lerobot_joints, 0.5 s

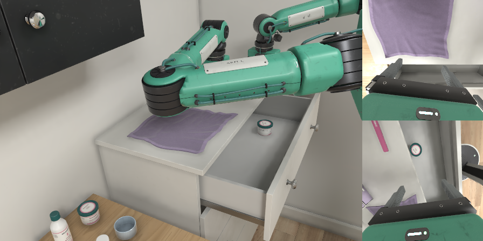R joints 99 -10 -102 74 -78 80 -48, 536 196 1072, 1 -1 -100, -78 -63 0, 100. L joints 65 80 -59 122 89 -98 75, 450 422 1095, 0 1 -100, 57 -82 -1, 107. Torso joints 723. Camera -498 757 1530, 86 -19 -47, -25 -96 -8
{"right_j1.pos": 99.2, "right_j2.pos": -9.6, "right_j3.pos": -101.6, "right_j4.pos": 73.8, "right_j5.pos": -78.0, "right_j6.pos": 80.2, "right_j7.pos": -47.6, "right_grip.pos": 91, "left_j1.pos": 65.1, "left_j2.pos": 79.9, "left_j3.pos": -59.0, "left_j4.pos": 121.7, "left_j5.pos": 89.1, "left_j6.pos": -97.9, "left_j7.pos": 75.3, "left_grip.pos": 97, "t1.pos": 723.3}

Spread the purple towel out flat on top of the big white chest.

{"right_j1.pos": 99.2, "right_j2.pos": -9.6, "right_j3.pos": -101.6, "right_j4.pos": 73.9, "right_j5.pos": -78.0, "right_j6.pos": 80.2, "right_j7.pos": -47.5, "right_grip.pos": 91, "left_j1.pos": 63.0, "left_j2.pos": 82.9, "left_j3.pos": -59.7, "left_j4.pos": 122.5, "left_j5.pos": 88.5, "left_j6.pos": -94.8, "left_j7.pos": 70.8, "left_grip.pos": 89, "t1.pos": 723.3}
